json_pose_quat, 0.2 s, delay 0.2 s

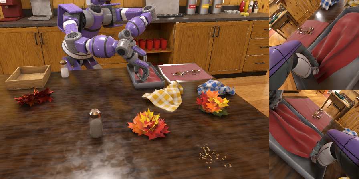R 655 -151 790, 0 1 -100, 48 88 0, 0, tips 14 48 121, 21 54 124, 5 53 123, -12 52 122. L 505 22 787, 0 0 -100, -85 -52 0, 0, tips 17 -43 122, 21 -56 125, 4 -53 124, -12 -51 121. Base. Camera 1350 -999 1258, -59 68 -44, 75 66 0
{"right": {"position": [0.655, -0.151, 0.790], "rotation": [0.001, -0.246, -0.969, -0.003], "gripper": 0.000, "thumb": [0.014, 0.048, 0.121], "index": [0.021, 0.054, 0.124], "middle": [0.005, 0.053, 0.123], "ring": [-0.012, 0.052, 0.122]}, "left": {"position": [0.505, 0.022, 0.787], "rotation": [0.001, -0.873, 0.487, 0.001], "gripper": 0.000, "thumb": [0.017, -0.043, 0.122], "index": [0.021, -0.056, 0.125], "middle": [0.004, -0.053, 0.124], "ring": [-0.012, -0.051, 0.121]}, "base": [0.000, 0.000, 0.000]}

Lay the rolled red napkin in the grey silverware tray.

{"right": {"position": [0.654, -0.150, 0.779], "thumb": [0.017, 0.058, 0.116], "index": [0.020, 0.045, 0.120], "middle": [0.005, 0.052, 0.123]}, "left": {"position": [0.504, 0.023, 0.779], "thumb": [0.017, -0.053, 0.118], "index": [0.021, -0.047, 0.122], "middle": [0.004, -0.051, 0.123]}}
